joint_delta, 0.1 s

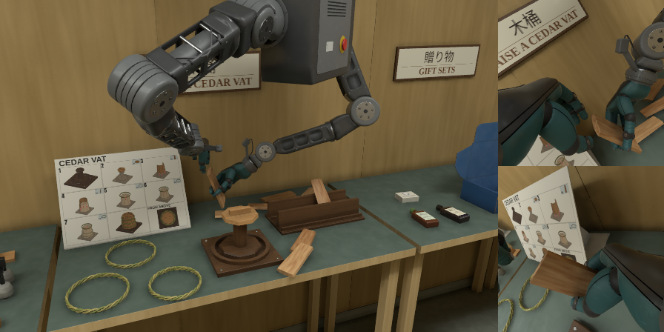R joints -33 3 -30 102 5 -21 65, 279 67 152, 9 85 -51, 89 -30 -34, 10, tips 15 34 124, 24 58 125, 7 59 124, -10 43 55. L joints 19 72 -78 129 -35 -7 74, 287 114 261, 19 -35 -92, -46 79 -40, 26, tips 15 -26 124, 23 -68 126, 6 -67 125, -10 -40 66. Torso joints 746. Base. Camera -464 1096 692, 48 -81 -33, -86 -51 -1

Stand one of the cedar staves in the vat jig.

R500500500500500500500490t502507498i499498499m499493497r500500500 L424493600464417633456501t500500500i500500500m500500500r500500500 B500500500
